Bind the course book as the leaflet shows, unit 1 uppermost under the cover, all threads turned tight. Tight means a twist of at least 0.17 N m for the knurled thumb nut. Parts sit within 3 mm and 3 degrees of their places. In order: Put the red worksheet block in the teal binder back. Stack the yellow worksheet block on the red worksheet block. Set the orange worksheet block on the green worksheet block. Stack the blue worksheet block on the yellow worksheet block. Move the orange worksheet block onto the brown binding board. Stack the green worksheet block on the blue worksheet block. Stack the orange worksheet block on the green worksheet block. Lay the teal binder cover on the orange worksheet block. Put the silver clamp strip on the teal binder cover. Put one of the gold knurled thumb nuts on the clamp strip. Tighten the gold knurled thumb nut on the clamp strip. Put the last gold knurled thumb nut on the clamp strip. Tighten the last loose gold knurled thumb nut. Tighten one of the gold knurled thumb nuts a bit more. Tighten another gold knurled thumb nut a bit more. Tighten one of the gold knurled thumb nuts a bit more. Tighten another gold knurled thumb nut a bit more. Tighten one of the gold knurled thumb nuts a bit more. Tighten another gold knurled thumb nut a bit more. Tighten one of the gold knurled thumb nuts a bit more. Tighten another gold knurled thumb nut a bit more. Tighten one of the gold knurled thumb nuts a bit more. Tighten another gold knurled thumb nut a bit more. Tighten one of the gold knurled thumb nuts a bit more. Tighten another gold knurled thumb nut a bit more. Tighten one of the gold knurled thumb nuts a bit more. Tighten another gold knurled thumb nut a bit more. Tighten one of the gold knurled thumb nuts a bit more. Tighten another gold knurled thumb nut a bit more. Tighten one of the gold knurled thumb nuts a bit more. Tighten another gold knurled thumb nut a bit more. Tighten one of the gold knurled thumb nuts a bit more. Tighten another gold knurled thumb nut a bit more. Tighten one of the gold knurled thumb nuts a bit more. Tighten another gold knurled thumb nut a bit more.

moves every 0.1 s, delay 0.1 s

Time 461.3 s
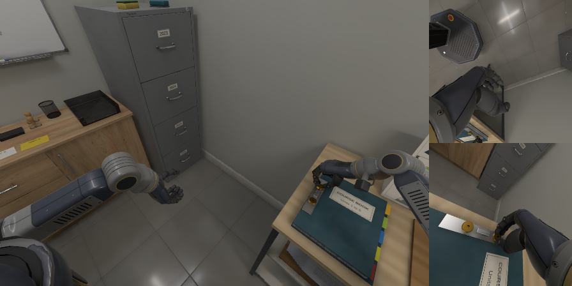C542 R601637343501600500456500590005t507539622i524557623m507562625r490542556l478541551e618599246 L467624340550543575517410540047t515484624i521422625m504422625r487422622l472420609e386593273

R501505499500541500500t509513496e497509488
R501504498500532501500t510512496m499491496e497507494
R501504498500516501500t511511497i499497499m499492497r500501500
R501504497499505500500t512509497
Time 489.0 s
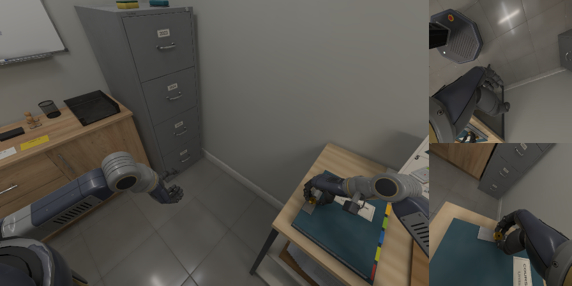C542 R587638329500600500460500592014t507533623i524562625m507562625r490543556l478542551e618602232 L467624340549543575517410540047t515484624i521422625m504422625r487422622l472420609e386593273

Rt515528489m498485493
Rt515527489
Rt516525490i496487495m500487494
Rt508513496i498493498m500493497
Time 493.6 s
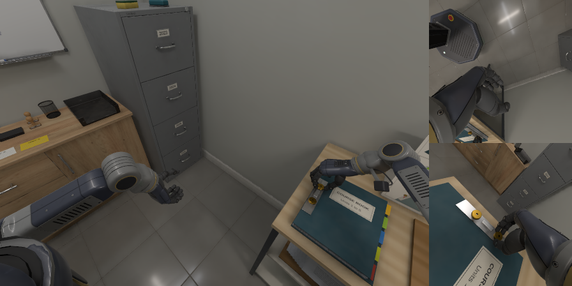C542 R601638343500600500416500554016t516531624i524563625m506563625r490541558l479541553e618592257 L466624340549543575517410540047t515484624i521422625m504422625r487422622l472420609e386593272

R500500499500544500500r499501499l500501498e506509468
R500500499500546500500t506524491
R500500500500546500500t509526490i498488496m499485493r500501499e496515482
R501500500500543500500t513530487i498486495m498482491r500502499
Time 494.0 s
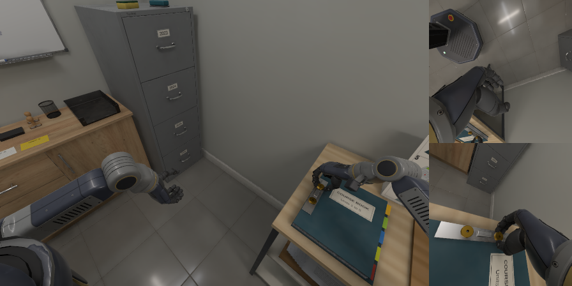C542 R600639343500600500474500596015t507533623i524560624m507564625r490542556l478542551e619598243 L467624340549543575517410540047t515484624i521422625m504422625r487422622l472420609e386593273

R502500500500529500500t515532486m498480491
R502499499t518531486m498481491
Rt517530487i496485494m499486494
hold
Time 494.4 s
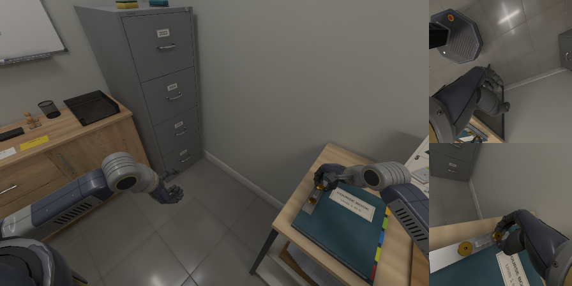C542 R601639343500600500499500600012t508534622i525562625m505560624r490543556l478542550e618600241 L466624340549543575517410540047t515484624i521422625m504422625r487422622l472420609e386593272

Rt514523491i496487495m500490495
Rt505509498i499494499m501497499
Rt499499500i500499500m501502501
Rt499498500i500501500m500503500
Rt500497500i500502500m500504500
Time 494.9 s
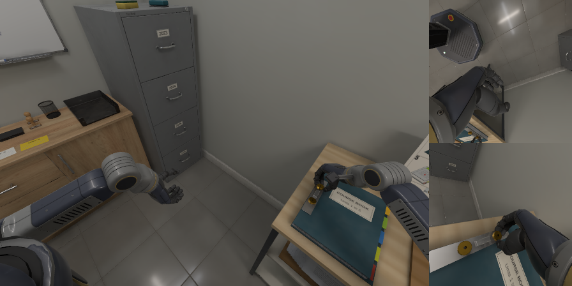C542 R601639343500600500499500600016t507532623i526564626m506562625r490543556l478542550e618600241 L466624340549543575517410540047t515484624i521422625m504422625r487422622l472420609e386593272

Rt500497500i500502500
Rm500502500
hold
hold
R500496499
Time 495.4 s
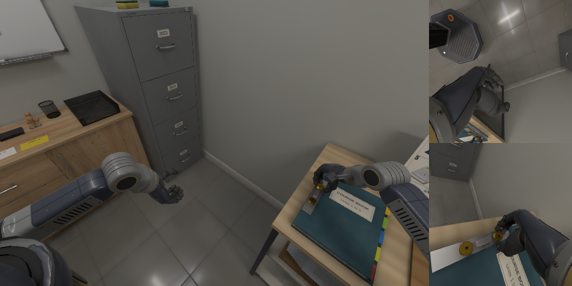C542 R601639343500600500499500600021t507530623i526566626m506565624r490543556l478542550e618600242 L467624340549543575517410540047t515484624i521422625m504422625r487422622l472420609e386593273

R500492499t502498500r500499502l500499501
R497489497500494500500t504498500i499500499r500498504l500498504
R494488493500485500500t505498501r500499503l500499503
R490492488500473500500t505499501i499501500m501501501r500499506l501499505
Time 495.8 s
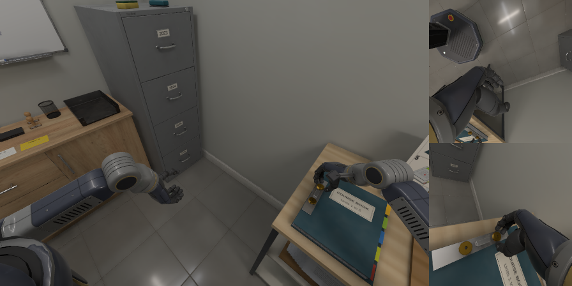C542 R600635342500600499492501600022t510528623i525566625m506565624r490542559l478540553e619599241 L467624340549543575517410540047t515484624i521422625m504422625r487422622l472420609e386593273

R486497484500463500500r500499505l501499503
R484499483500459500500t503500501r500500504l500500502
R484499483500457500500i499500500r500500502l500500502e501495509
R483500483500457501500r500500502l501499502e501493514
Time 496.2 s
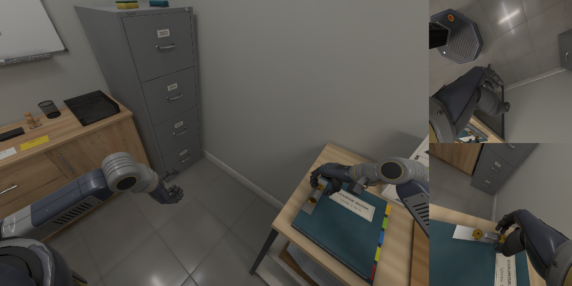C542 R595634337501600499448501585024t514527624i524567625m507566625r490541564l478539556e619598241 L466624340549543575517410540047t515484624i521422625m504422625r487422622l472420609e386593273

R484500483500458501500l501499503e499493518
R486500486500465500500r500499501e498494518
R490500489500475500500e499495514
R495500493499487500500
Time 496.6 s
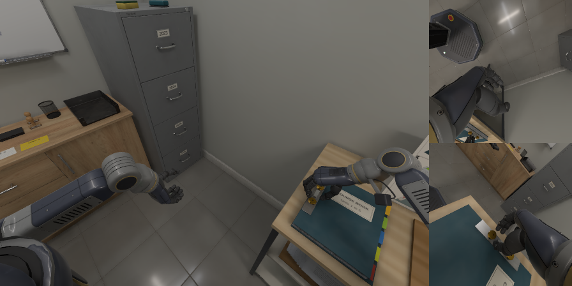C542 R588634330500600500407500537024t515527625i523567625m507566625r490540566l479539560e619595248 L467625340549543575517410540047t515484624i521422625m504422625r487422622l472420609e386593272

hold
hold
R500504499500495500500
R500509499500490501500
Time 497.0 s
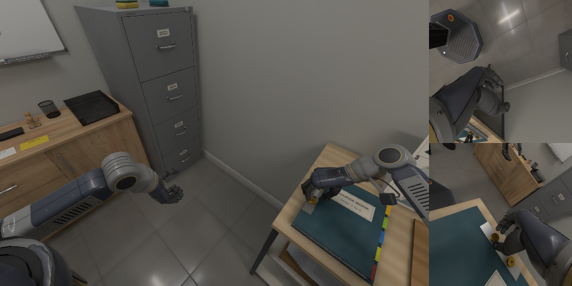C542 R587634329500600500405500530024t515527625i523567625m507566625r490540566l479539560e619594249 L466624340549543575517410540047t515484624i521422625m504422625r487422622l472420609e386593273

R499510500500492501500
R499508499
R500504499
hold
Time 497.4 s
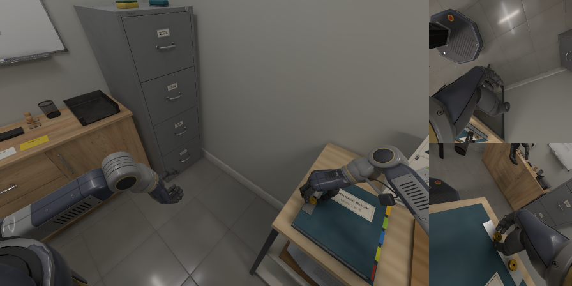C542 R587638328499600499402499520024t515527625i523567625m507566625r490540566l479539560e618595251 L467624340549543575517410540047t515484624i521422625m504422625r487422622l472420609e386593272

hold
hold
Rt500505500i500495500m500495500
hold
Rt500505500i500495500m500494500
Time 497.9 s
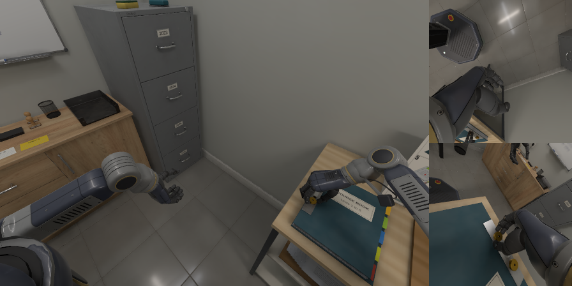C542 R587638329499600500402500520020t515529625i524564626m507564626r490540566l479539560e618595252 L467624340549543575517410540047t515484624i521422625m504422625r487422622l472420609e386593273

Rt501507498m500496498
Rt502521493i499491497m499490495r500501498l500501498
Rt504532486i498486494m499485492r500500497l501500497
Rt504533485i497485494m499484492r500500497l501500497
R499499499t505534485i497484494m499483492r500500497l501500497
Rt505534484m499482492r500500497
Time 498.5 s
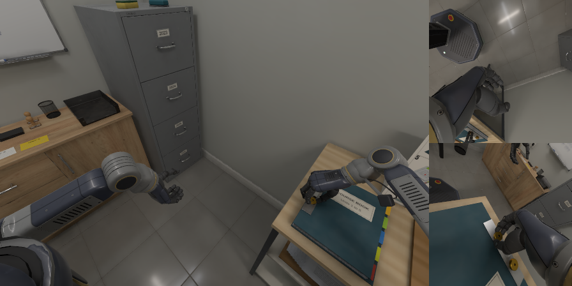C542 R587638329500600500402500520016t514532624i524562625m507563625r490540563l479539557e618595252 L466624340549543575517410540047t515484624i521422625m504422625r487422622l472420609e386593272

Rr500500497l500500498
Rt505533485m499483492r500500497l500500498
Rt505532486i497485494l500500498
R499499499500510499500t505531487i497486495m498484493r500501497l500501498
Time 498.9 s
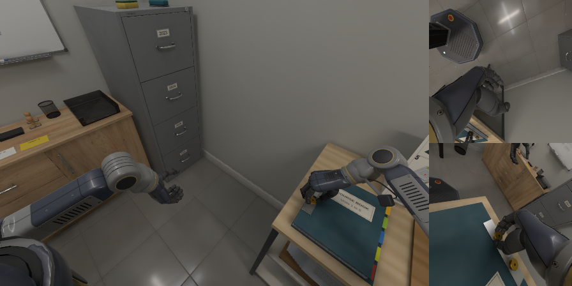C542 R587638329499600500402500520016t514532624i524562625m507563625r490540560l479539554e618595252 L466624340549543575517410540047t515484624i521422625m504422625r487422622l472420609e386593272

R499499499500528499500t505530487
R499500499501542500500t506529488l500501499e502513464
R500500499501546500500i498486495m500485493r499501499l500501499
R500500499500546500500t509528489m501486494
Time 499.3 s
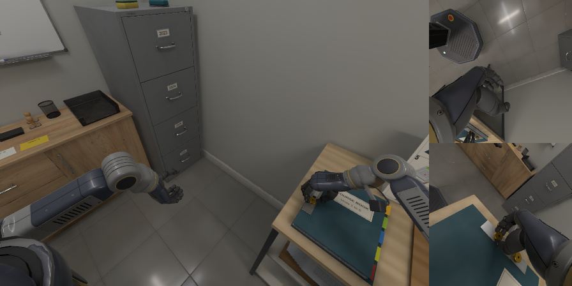C542 R587639329500600500421500561015t511532624i523562625m505562625r490541557l479540552e618600239 L466624340549543575517410540047t515484624i521422625m504422625r487422622l472420609e386593273

R500500500500547500500
R500499499500537500500t513527490i497488496r500502499l500501499
R500499499500518500500t515526490
Rt515524490i497487495m499488494
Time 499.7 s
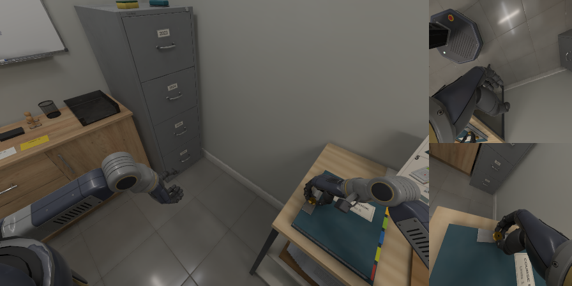C542 R587639329500600500467500594013t508534623i525562625m507561625r490543556l478542551e616605232 L467624340549543575517410540047t515484624i521422625m504422625r487422622l472420609e386593273

Rt516523491m499489495
hold
Rt509512497i498493498m499494498
R498499498t499500500i500500501m500499500
Rt500499500i500502500m500501500
Rt501498500i500503500m500503500
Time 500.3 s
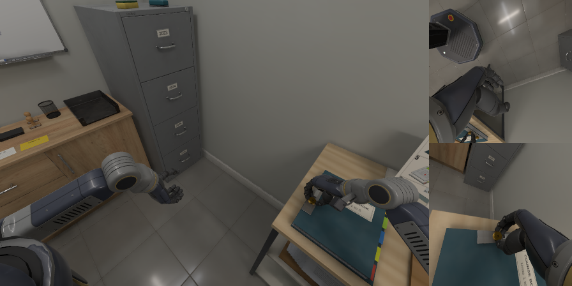C542 R587638329500600500468500595015t506532623i525563626m507562626r490543556l478542551e616605232 L466624340549543575517410540047t515484624i521422625m504422625r487422622l472420609e386593272

Rt502497499i500504499m500503499
Rt501497500m500503500
Rt501497500i500501500m500502500
Rr500499501l500500501
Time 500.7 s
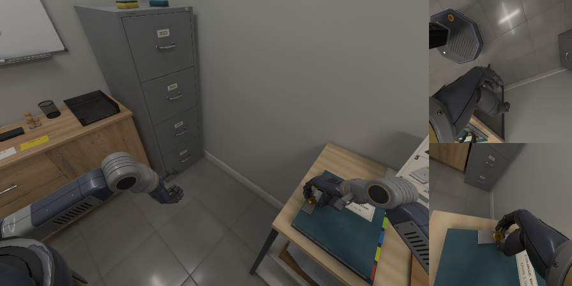C542 R587638329500600500468500595023t508528623i525567625m507566625r490543556l478542551e616605232 L467624340549543575517410540047t515484624i521422625m504422625r487422622l472420609e386593273

R500497499t504498501r500498504l500498504
R500492499t505499501i499500500r500499503l501497504
R504489503500495500500t505500501r500499506l501499503
R511490511500487500500
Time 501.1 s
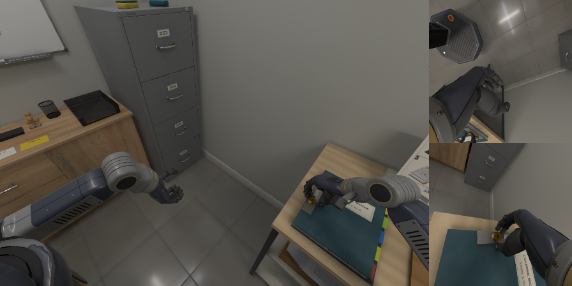C542 R588636329500600500465501594025t513527624i524567625m507567625r490541560l478539554e617603233 L467624340549543575517410540047t515484624i521422625m504422625r487422622l472420609e386593273

R519492519500478500500t502500500r500500504l500500502
R526496526500470500500r500500502
R526499527500470501500r500500502l500500502
R520500522501476501500e499482536
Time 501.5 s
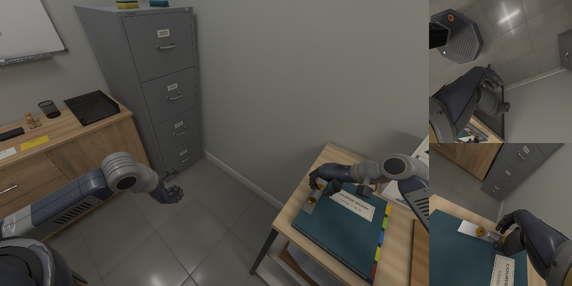C542 R596634338500600499436501577025t514527624i524567625m507567625r490541564l478540556e619597243 L467624340549543575517410540047t515484624i521422625m504422625r487422622l472420609e386593273

R512499513501485500500r500500502l501500502e498487524
R505498504501494499500r500499501
R501499499r500499501
Rl500500501
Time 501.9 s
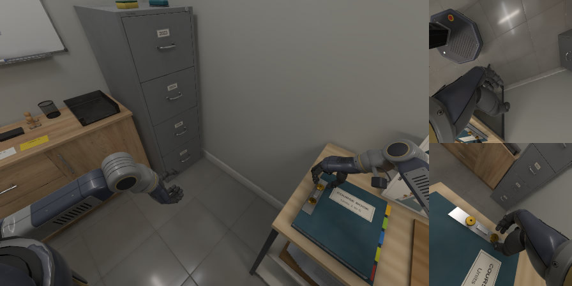C542 R601634343500600500423500563025t514527624i524567625m507567625r490541566l479540558e619592253 L466625340549543575517410540047t515484624i521422625m504422625r487422622l472420609e386593272

R500500499500500500500
hold
hold
R500504499500495500500
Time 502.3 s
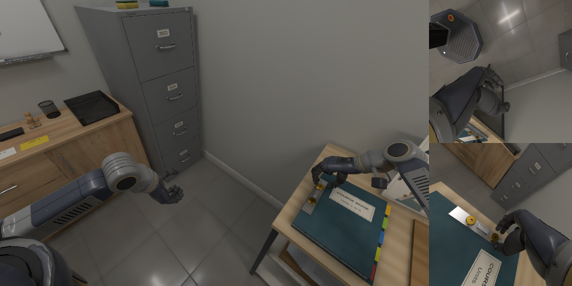C542 R601634343500600500423500563025t514527624i524567625m507567625r490540566l478540559e619592253 L467625340549543575517410540047t515484624i521422625m504422625r487422622l472420609e386593272

R500509499500490500500
R499510500500492500500
R499508499
R500504499
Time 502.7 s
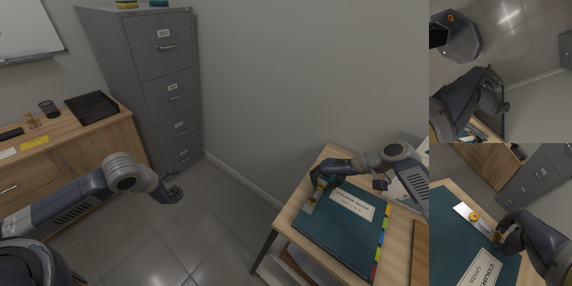C542 R601638343500600500417500555025t514527624i524567625m507567625r490540566l478540559e617593256 L466625340549543575517410540047t515484624i521422625m504422625r487422622l472420609e386593272

hold
hold
Rt501504500i500496500m500496500
Rm500495500
Rt500504500i500495500m500495500
